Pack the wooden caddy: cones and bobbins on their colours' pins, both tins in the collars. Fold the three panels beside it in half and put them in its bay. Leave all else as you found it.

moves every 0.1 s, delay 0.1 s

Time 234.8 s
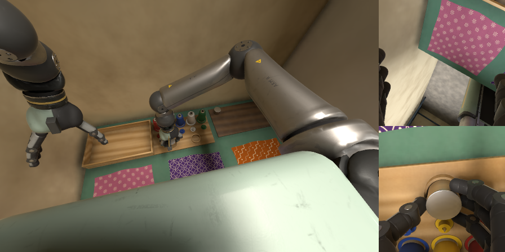C560 R478660318500600500402500480037t500474645i523518645m500529647r477518645e541555335 L417586282477590464582538543126t500576645i523426647m500426647r477426647e393485256 E488560

R500502499
R500502499
R501502499
R501503499
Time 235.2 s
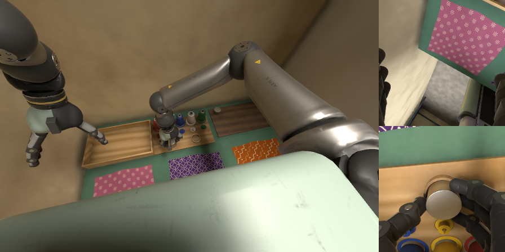C560 R478661318500600500402500479037t500474645i523518645m500529647r477518645e541556335 L417586282477590464582538543126t500576645i523426647m500426647r477426647e393485256 E488560

hold
R500502499
hold
R501502499
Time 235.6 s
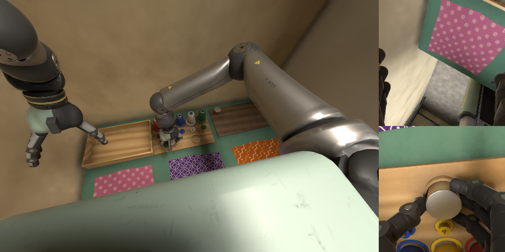C560 R478662318500600500402500479037t500474645i523518645m500529647r477518645e541556335 L417586282477590464582538543126t500576645i523426647m500426647r477426647e393485256 E488560

R501502499i500500501m500485496
R501502500
hold
R501502499
